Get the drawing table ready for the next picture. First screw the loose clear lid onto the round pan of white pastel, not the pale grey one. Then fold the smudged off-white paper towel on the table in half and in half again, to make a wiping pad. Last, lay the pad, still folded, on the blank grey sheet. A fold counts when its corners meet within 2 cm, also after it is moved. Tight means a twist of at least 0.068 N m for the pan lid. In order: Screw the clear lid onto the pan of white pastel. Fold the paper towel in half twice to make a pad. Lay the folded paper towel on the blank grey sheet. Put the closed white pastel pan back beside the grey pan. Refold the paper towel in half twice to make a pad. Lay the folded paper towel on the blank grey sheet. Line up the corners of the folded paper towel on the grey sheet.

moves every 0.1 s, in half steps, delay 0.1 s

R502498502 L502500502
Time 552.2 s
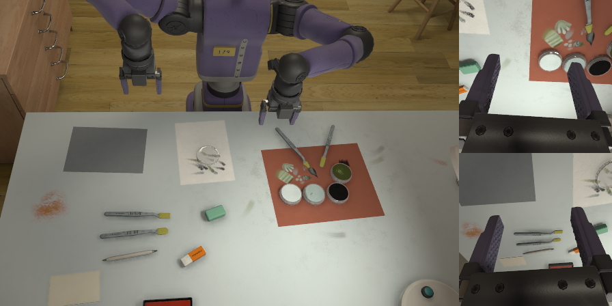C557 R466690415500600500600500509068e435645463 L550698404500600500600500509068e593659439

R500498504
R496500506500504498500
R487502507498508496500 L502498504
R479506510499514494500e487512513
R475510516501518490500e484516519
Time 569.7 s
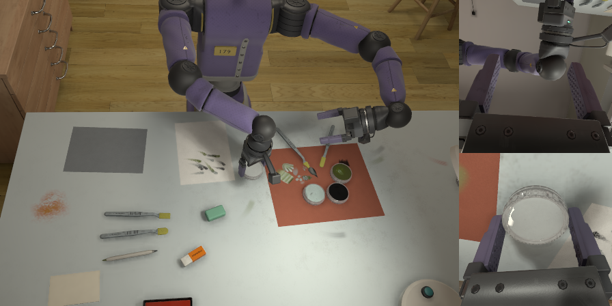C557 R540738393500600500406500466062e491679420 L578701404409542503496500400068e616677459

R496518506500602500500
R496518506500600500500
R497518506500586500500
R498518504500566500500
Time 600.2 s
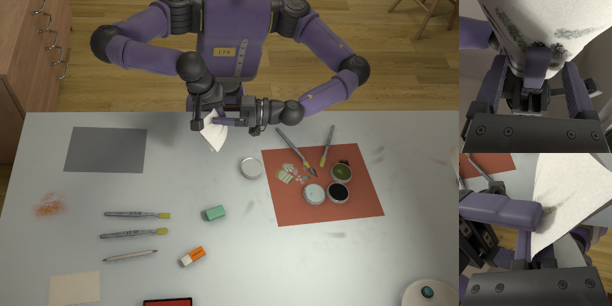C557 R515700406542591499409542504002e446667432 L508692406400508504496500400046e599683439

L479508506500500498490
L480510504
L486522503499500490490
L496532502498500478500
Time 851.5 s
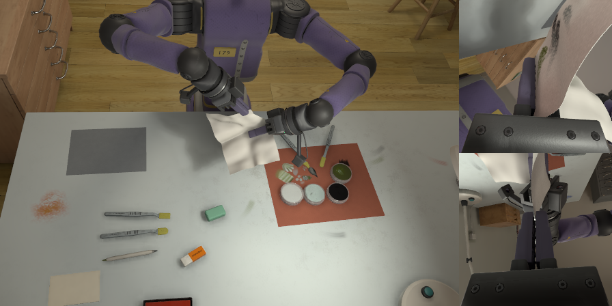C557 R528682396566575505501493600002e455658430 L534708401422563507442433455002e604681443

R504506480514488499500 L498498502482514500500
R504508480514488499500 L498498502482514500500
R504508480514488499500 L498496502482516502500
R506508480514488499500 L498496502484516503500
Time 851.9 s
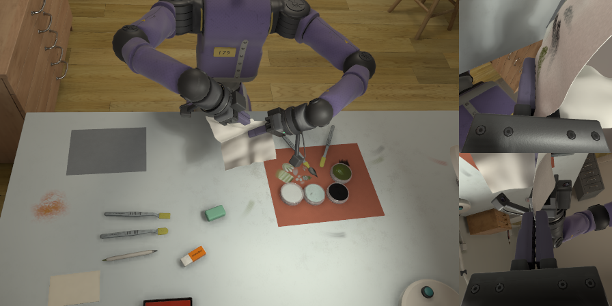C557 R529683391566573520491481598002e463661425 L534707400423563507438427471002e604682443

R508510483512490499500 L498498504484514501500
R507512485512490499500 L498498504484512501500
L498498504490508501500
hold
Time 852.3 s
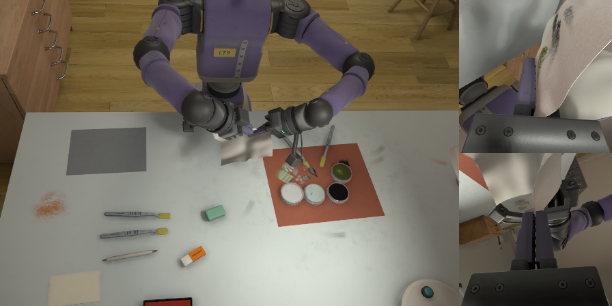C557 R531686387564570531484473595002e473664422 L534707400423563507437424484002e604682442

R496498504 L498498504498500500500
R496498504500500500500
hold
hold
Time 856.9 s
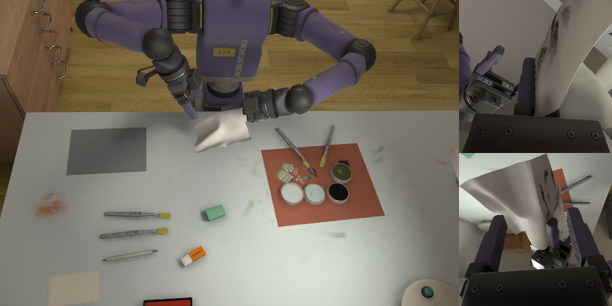C557 R499688403543589488513507599066e437659444 L515691405410542508519555419002e599668440

L502498504518492500500
hold
hold
hold
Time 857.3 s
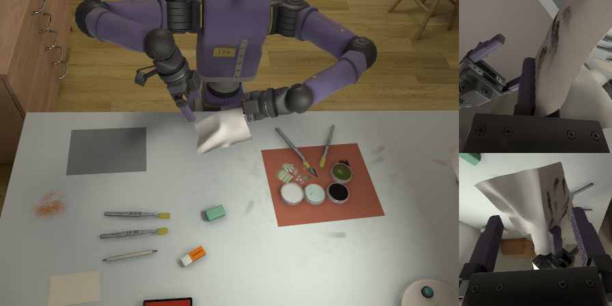C557 R499688403542590488513508599068e437659444 L515691405410542508523564427002e599668440

hold
hold
R504500502
hold
hold
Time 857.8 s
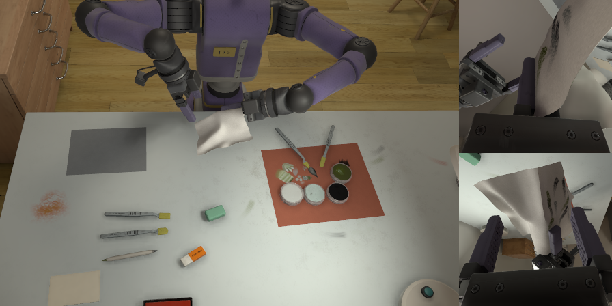C557 R499688403542590488513508599068e437659444 L515691405410542508523564426002e599668440

hold
R513510507492502501500
R527522512486506503500
R532530507488506503500
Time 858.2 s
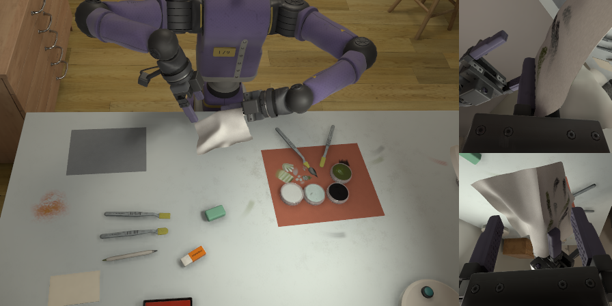C557 R502691404540590482515513598068e437659444 L515691405410542508523564426002e599668440

R530534499492504503500
R527534494494504503500
R520528496496504504480
R510516499498502504500 L500498504
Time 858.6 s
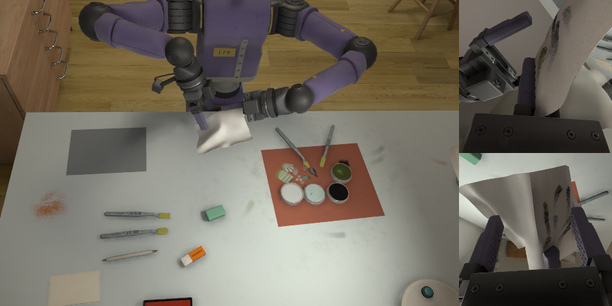C557 R508698403537590476518518597068e440659440 L515691405410542508523564426002e599668440

R504506500
hold
hold
R500498502500500500484
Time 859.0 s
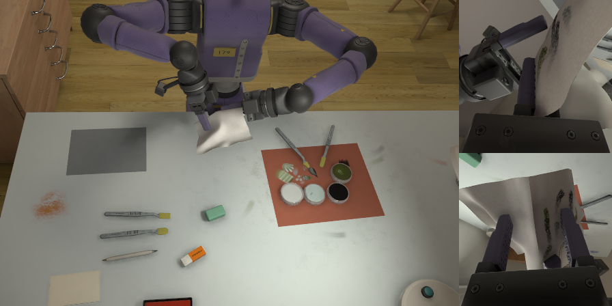C557 R508699403536590476518519597048e441659440 L515691405410542508523564426002e599668440

hold
hold
hold
R502498504500500500486
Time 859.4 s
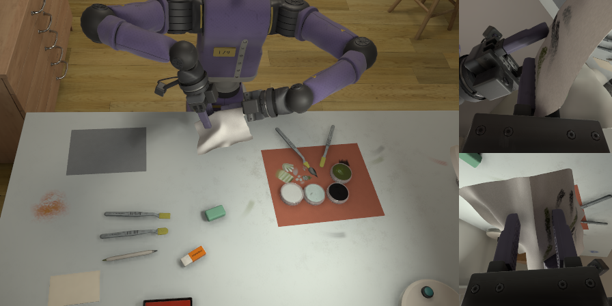C557 R508699403536590476518519597032e441659440 L515691405410542508523564426002e599668440

hold
R500498502
hold
hold
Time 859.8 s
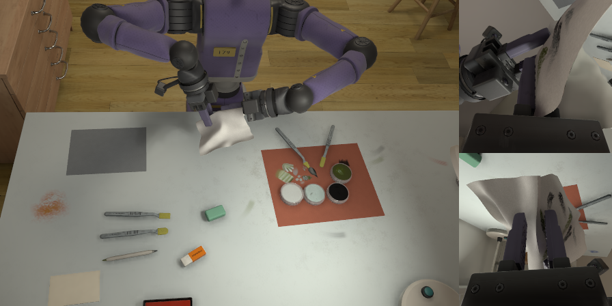C557 R508699403536590476518519597018e441659440 L515691405410542508523564426002e599668440

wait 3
R500500502500500500528
R500500504502498498540
R500502502504498498540
R502506500504498500540
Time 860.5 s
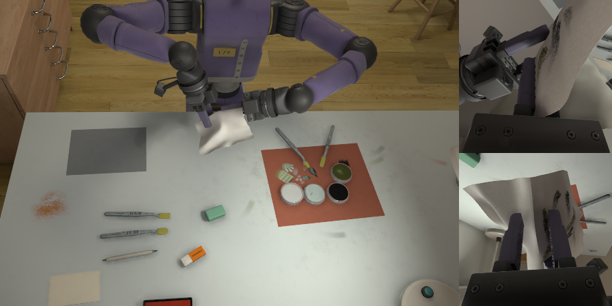C557 R508700403537590478517517597040e441659440 L515691405410542508523564426002e599668440

R506516499502500502529
R508522497502500504512
R508518499
R504510500500500500484
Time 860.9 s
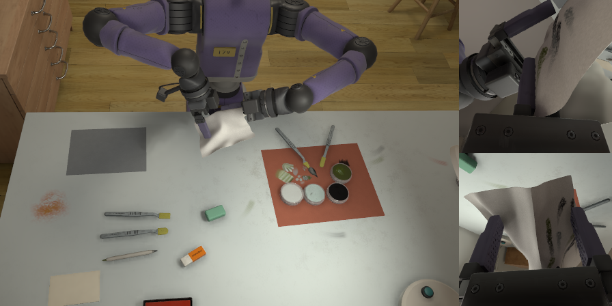C557 R509704401535591479516516597066e443660437 L515691405410542508523564426002e599668440

R504506502
R504506502500500500490
R504506502500500500490e508496495
R504504504500500500490
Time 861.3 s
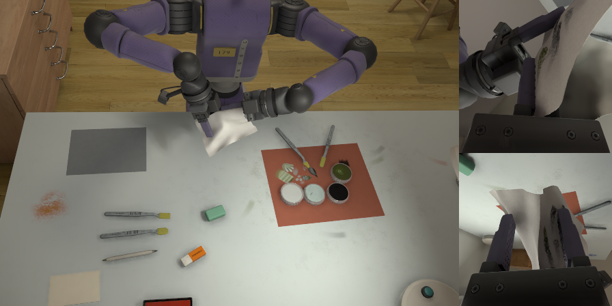C557 R510705401536591480516515597042e443660437 L515691405410542508523564426002e599668440

R503502506500500500490
R502502504502498500490
R502502502502498500490
hold
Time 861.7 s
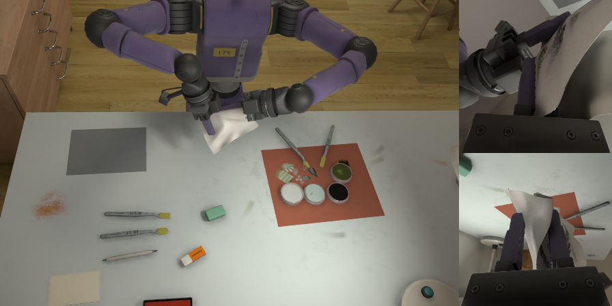C557 R511706402536591481515514598022e444660437 L515691405410542508523564426002e599668440

hold
R500496504500500500490
R497496506500500500490
R497496506502500500494
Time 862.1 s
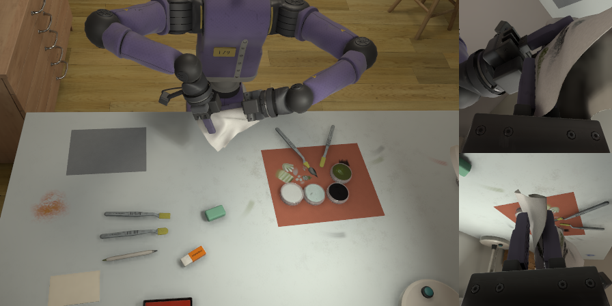C557 R510706402536591481515514598012e443660437 L515691405410542508523564426002e599668440

R500494504502500500494
R500494504502500500500
R498494504500500500495
hold
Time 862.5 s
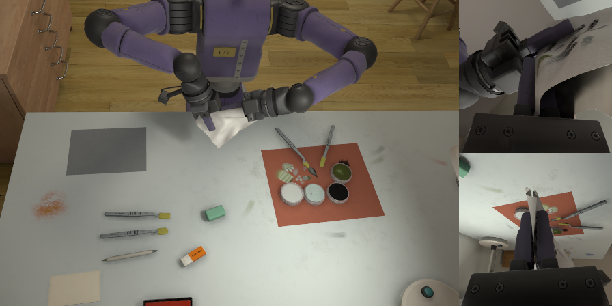C557 R510705402536592482515513598002e443660437 L515691405409542508523564426002e599668440

hold
hold
L504502502492504499510
L508504505484508501500
L518504504478510500500
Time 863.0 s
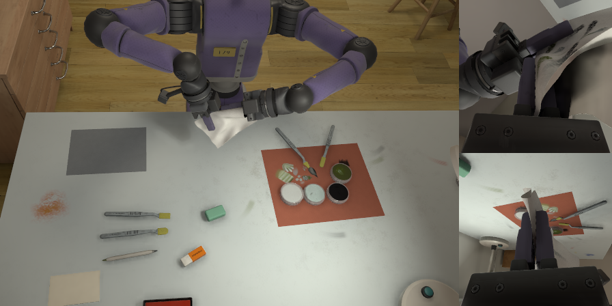C557 R510705402535592482515513598002e443660437 L515691405410542509521561423002e600669440

L528498500474510502500
L538490497472512502500
L549486496470514501504
L555482493466518503500
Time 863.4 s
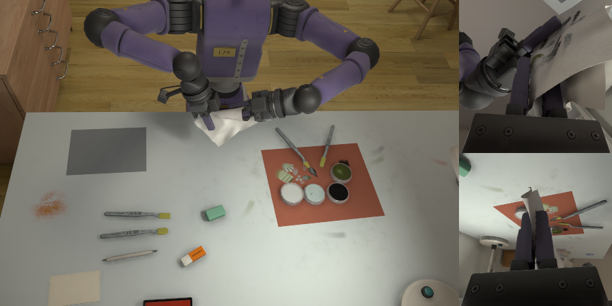C557 R510705402536592482515513598002e443660437 L522690405410543508513544411016e604671444

L553480491461520505524
L549484490459518505500
L543490492460518503538
L529498494466516501500
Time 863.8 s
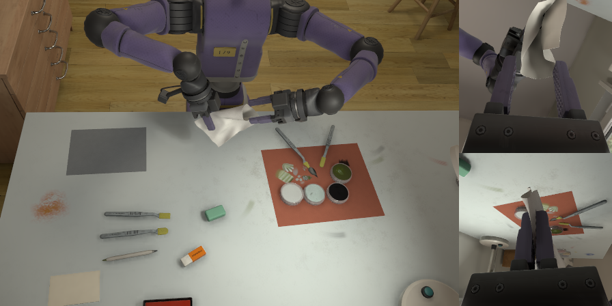C557 R510705402536592482515513598002e443660437 L534687402410542508499516401047e607673446

L516504497476512502500
L506504499486506503500
hold
hold
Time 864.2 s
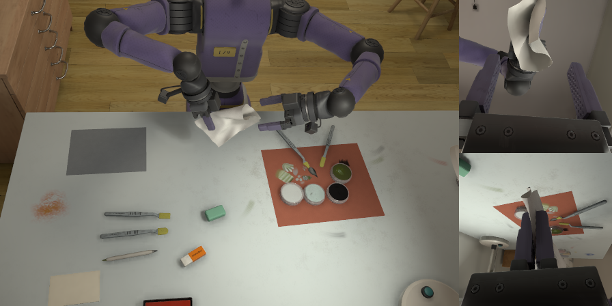C557 R510705402536592482515513598002e443660437 L537688401410542508491499400068e607674447

L500498504
L502500504
L510512501
L518526498
L525536494
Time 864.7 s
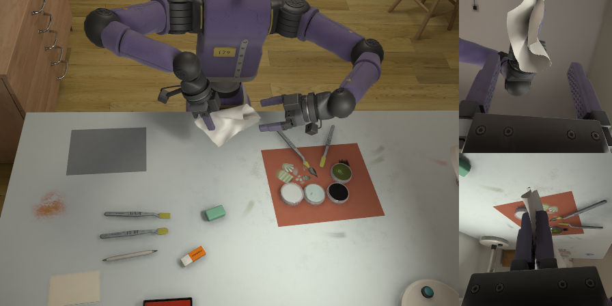C557 R510705402536592482515513598002e443660437 L539690400410542508491500400068e608676447

L529542494
L524538496
L516530499500500498500
L506516503
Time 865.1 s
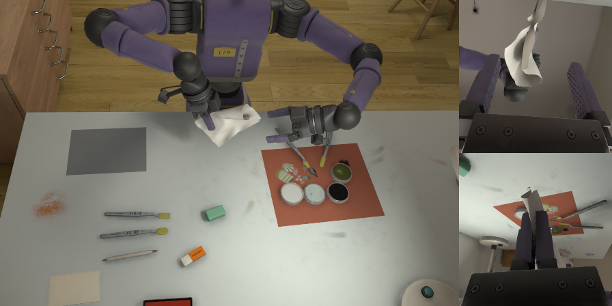C557 R510705402536592482515513598002e443660437 L545698399410542508491500400068e609679448

hold
hold
hold
hold
L488470505496502498500
